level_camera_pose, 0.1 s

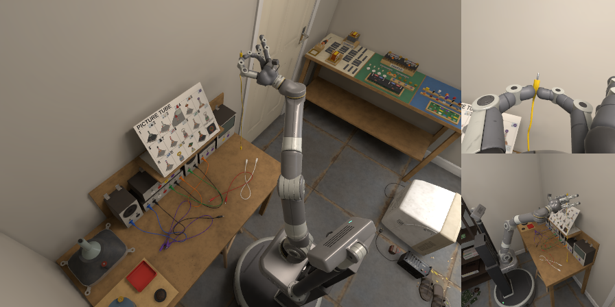R 101 691 1025, -83 -25 50, 54 -14 83, 2, tips 0 -18 161, 30 126 156, 0 8 160, -30 126 155. Camera 1460, 6 81 59, 100 -7 0
R525673506417475550554486583002t500500500i500500500m500500500r500500500

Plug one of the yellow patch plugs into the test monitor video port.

R532673518421475556560487579000t500525480m500467472r500500501
